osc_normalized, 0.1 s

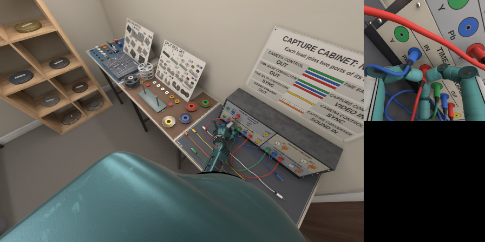R 607 109 918, 98 -7 -17, 2 -87 49, 8, tips 0 -12 135, 10 6 136, -11 7 135. Base. Camera 77 48 1614, 40 37 -84, 68 -73 0

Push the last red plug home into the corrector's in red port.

[0.017, -0.001, 0.000, 0.000, 0.000, 0.000, 0.92, 0.000, 0.000, 0.000, 0.000, 0.000, 0.000, 0.000, 0.000, 0.000, 0.000, 0.000, 0.000]
